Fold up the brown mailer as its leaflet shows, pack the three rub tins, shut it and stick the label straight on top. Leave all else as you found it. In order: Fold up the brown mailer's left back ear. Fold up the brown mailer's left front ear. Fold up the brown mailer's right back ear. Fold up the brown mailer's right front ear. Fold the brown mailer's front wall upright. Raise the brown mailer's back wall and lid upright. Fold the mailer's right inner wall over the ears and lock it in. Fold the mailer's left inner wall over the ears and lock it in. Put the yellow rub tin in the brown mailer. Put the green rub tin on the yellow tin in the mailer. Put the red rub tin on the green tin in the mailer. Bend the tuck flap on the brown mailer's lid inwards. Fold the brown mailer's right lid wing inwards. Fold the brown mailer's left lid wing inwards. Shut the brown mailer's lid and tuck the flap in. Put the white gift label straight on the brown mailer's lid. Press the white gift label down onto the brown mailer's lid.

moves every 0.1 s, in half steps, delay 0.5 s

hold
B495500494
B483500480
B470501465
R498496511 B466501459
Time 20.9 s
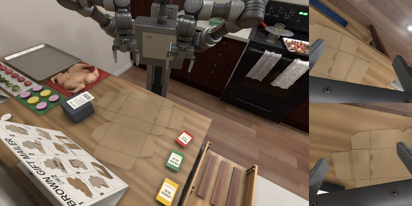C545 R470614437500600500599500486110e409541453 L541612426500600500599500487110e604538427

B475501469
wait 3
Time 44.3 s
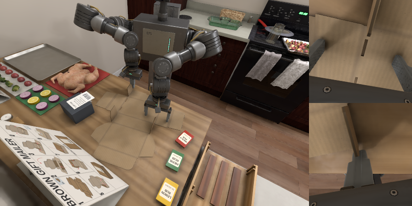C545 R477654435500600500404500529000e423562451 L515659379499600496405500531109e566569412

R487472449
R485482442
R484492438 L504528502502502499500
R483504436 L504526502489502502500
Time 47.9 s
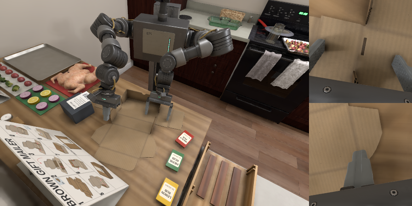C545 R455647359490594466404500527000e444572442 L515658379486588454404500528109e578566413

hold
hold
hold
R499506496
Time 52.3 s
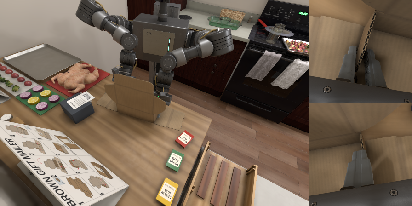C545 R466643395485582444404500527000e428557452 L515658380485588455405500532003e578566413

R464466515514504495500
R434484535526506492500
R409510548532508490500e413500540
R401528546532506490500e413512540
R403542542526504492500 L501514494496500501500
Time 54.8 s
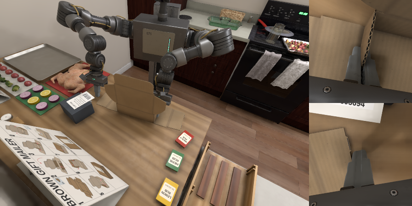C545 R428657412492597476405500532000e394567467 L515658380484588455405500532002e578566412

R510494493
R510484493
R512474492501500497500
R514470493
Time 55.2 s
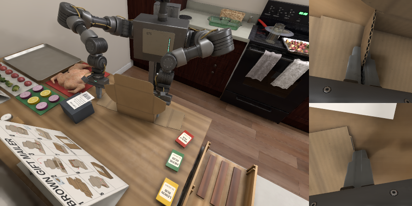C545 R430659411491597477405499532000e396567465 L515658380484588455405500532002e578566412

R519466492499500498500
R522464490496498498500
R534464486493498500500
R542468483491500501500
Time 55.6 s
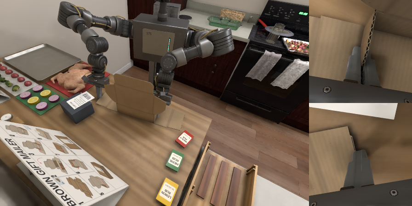C545 R430656411491597477405499532000e397565465 L515658380485588455405500532002e579566412

R557480478487500502500
R568496475485498503500
R565510475487498502500
R550512478489500502500e540498473
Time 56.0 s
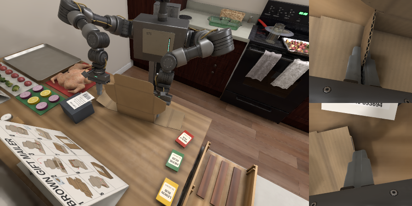C545 R433649410491596475405499532000e399561466 L515658380485588455405500532002e579566412

R528518488493500500500e522504483
R509528496e508512487
R497536499
R493532497502500499500
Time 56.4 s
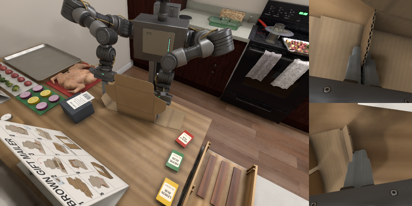C545 R446646406488593466405499532000e407559461 L515658380485588455405500532002e578566413

R501508497
R510478493498500501500
R522456490496500501500
R530448487494500502500
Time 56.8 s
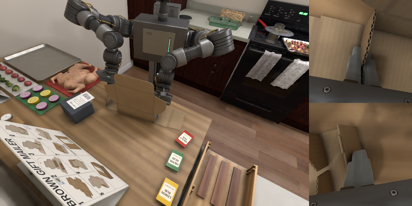C545 R448650405487592463405500532000e409560458 L515658380485588455405500532002e579566412

R533446485492500503500
R535448484492500503540
R538460481494500502540
R539476479494500502540
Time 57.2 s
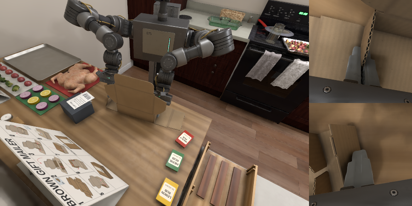C545 R449648405487592463405500532000e411559458 L515658380485588455405500532002e579566412

R542490476494500502540e543488488
R542496476496500501540
R541502479498500501537
R539510483500500500500
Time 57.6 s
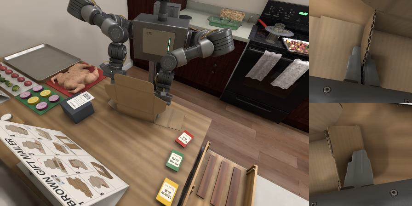C545 R456638403485590458405500532008e417553458 L515658380484588455405500532002e579566412

R531522486
R521534488500500500482
R509544492
R500548493500500500464
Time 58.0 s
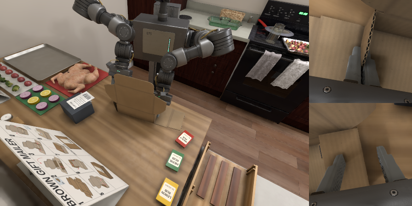C545 R464636399485588456405500532066e426552456 L515658380485588454405500532002e578566412

R495548493
R495546493500500500478
R497542488
R493538483
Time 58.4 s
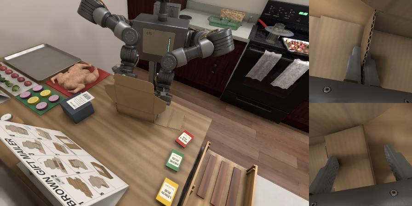C545 R469642397484588456405500532067e430555452 L515658380485588454405500532002e578566412

R493530483
R493520490500500500468
R491510497
R494508499
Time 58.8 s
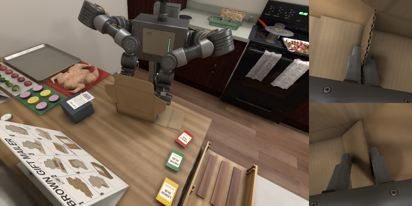C545 R468651396485588455405500532031e430561449 L515658380485588454405500532002e579566412

R498504497e498494504
R496502498
hold
hold
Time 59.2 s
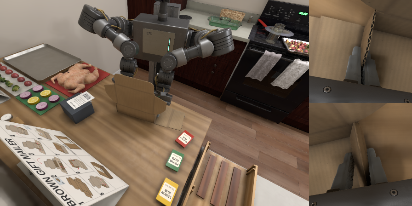C545 R465653395484588455405500533012e428564448 L515658380485588454405500532002e579566412

R498500497
hold
hold
hold
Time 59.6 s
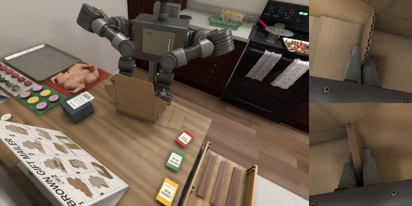C545 R465653395485588455405500532008e428563449 L515658380485588454405500532002e578566413

R498502497499500506508
R498504497498502511500
R495506496495504521500
R492508496493506529500
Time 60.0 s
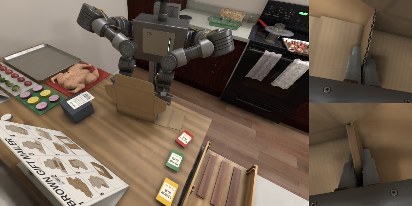C545 R465653395485588455405500532008e428563449 L515658380485588454405500532002e579566413

R495508496494506526508e575494485
R495510496496506522508e573492489
R496518498497506517508e555496492
R496528498e542506491
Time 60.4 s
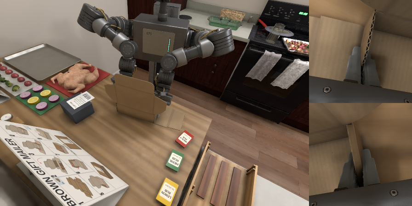C545 R465653395480587454406496533010e431563448 L515658380485588454405500532002e579566412

R497534499501504504508e528512491
R497538499
R496534498501502504508
R498534497499502506510
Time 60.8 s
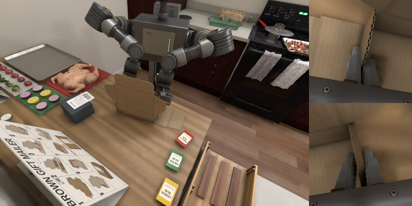C545 R464653395469582452407486535016e441560447 L515658380485588454405500532002e578566412

R497532495497500507506
R497530495
R497534495
R498536494
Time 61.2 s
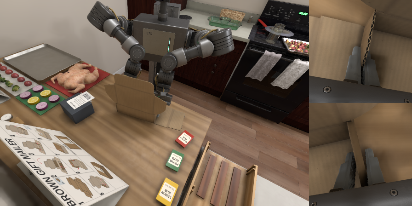C545 R464655395469583454408486536018e442560446 L515658380485588454405500532002e578566412

R497536492
hold
hold
R497528492486500500500
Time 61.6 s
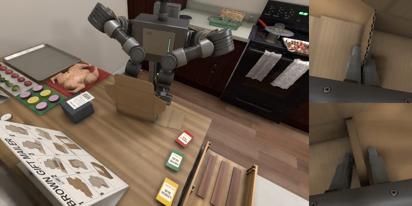C545 R464656396469584456408484535024e443561446 L515658380485588455405500532002e578566412

R499520491485498496500
R499512491485498489500
R499502491487496485500
R498496494488496486500
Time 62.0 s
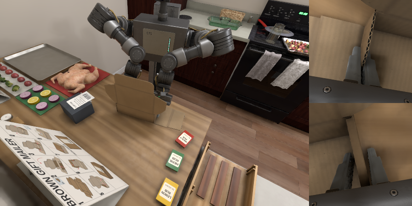C545 R464657396469585458408484535024e442562446 L515658380485588455405500532002e578566412

R497494495490494490476 L501512497496500501518
R502496496493496493500
L501512497
R501500497
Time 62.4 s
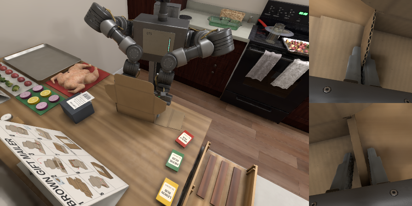C545 R465656396478587455406494534024e436561447 L515658380485588455405500532002e578566413

L499508496
L498488497
L498462497
L499424498
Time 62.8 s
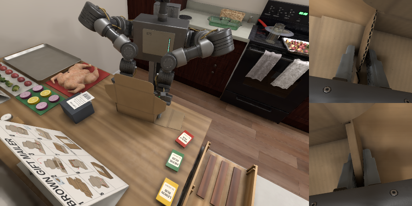C545 R465655395483586452405500532009e431561449 L515658380485588455405500532020e579566413

L506402501500500500500e520436530
L531412496506500498500e542442530
L561442490512500497500
L590486480517500496500
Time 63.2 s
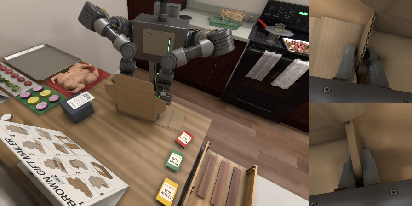C545 R465655395484586451405500532009e431561449 L515653379485587454405500532020e579564413

L602518476520500494480
L605542472519500492500
R500500500500500500500 L602550472519500492500
L597554472517500493500e555534496
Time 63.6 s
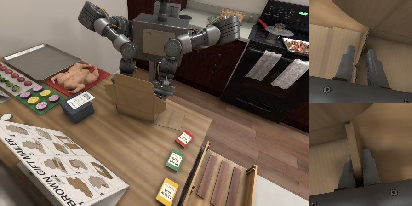C545 R465655395483586451405500532009e431561449 L520639379486589457405500532020e586554418

L588552474515500494500e544530497
L561552483512500497500e525528495
L529548493
L508530497
